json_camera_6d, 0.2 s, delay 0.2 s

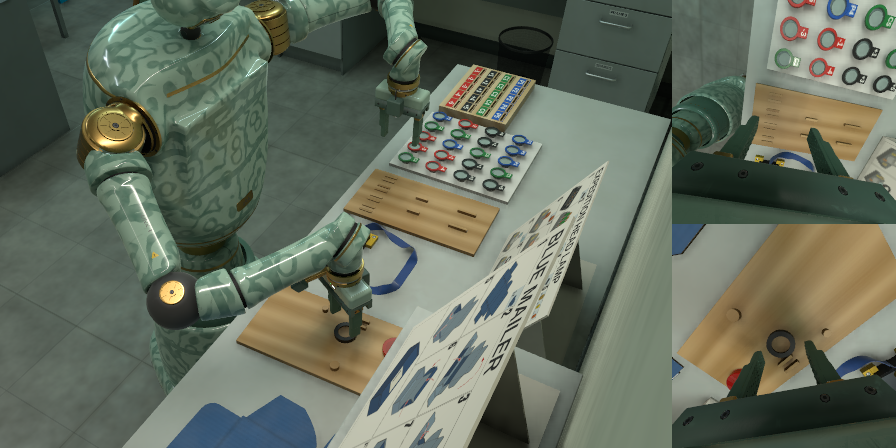R 17 178 1276, 2 73 68, -53 -57 63, 56. L 145 -201 1535, 1 73 68, 86 33 -38, 68. Base. Camera 1049, -2 -73 -68
{"right": {"position": [0.017, 0.178, 1.276], "rotation": [-0.847, 0.373, -0.379, -0.531, -0.570, 0.626], "gripper": 0.056}, "left": {"position": [0.145, -0.201, 1.535], "rotation": [0.502, -0.592, 0.630, 0.865, 0.332, -0.377], "gripper": 0.068}, "base": [0.000, 0.000, 0.000]}

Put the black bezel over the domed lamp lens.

{"right": {"position": [0.018, 0.186, 1.276], "rotation": [-0.832, 0.387, -0.397, -0.554, -0.557, 0.619], "gripper": 0.056}, "left": {"position": [0.145, -0.202, 1.535], "rotation": [0.502, -0.593, 0.630, 0.865, 0.332, -0.377], "gripper": 0.068}, "base": [0.000, 0.000, 0.000]}
